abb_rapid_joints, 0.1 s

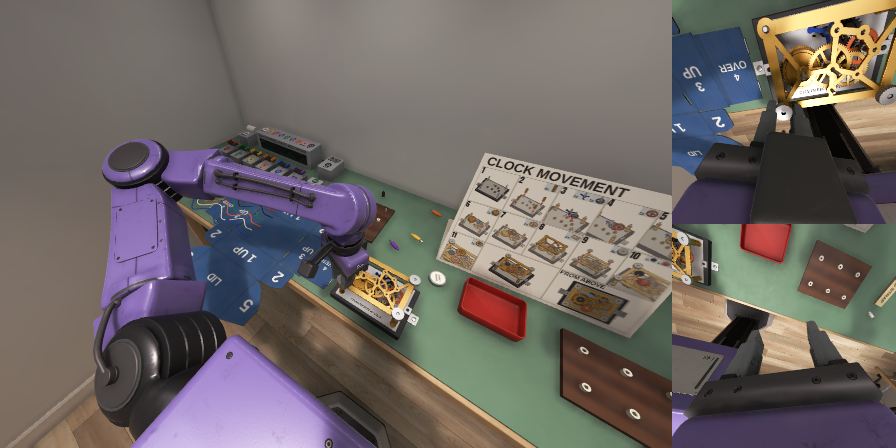R joints 151 58 69 109 75 143 -31, 370 -247 315, 0 0 -100, 46 -89 0, 62. L joints 122 59 71 135 -40 -102 81, 346 168 91, 0 0 -100, -40 -92 0, 23. Torso joints 672. Base. Head 32 46. Camera 118 42 539, 58 37 -72, 53 -85 0
T_ROB_R: MoveAbsJ [151.5,57.7,69.2,108.6,74.8,142.5,-30.9], vmax, fine, tool0;
T_ROB_R: g_MoveTo 61.8;
T_ROB_L: MoveAbsJ [122.0,58.6,70.7,135.5,-40.5,-102.4,81.4], vmax, fine, tool0;
T_ROB_L: g_MoveTo 23.0;
Set_torso [672.2];
Set_base [0.0,0.0,0.0];
Set_head [32.1,46.4];

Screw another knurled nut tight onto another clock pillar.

T_ROB_L: MoveAbsJ [115.9,59.6,76.7,135.5,-40.4,-106.3,46.0], vmax, fine, tool0;
T_ROB_L: g_MoveTo 0.0;
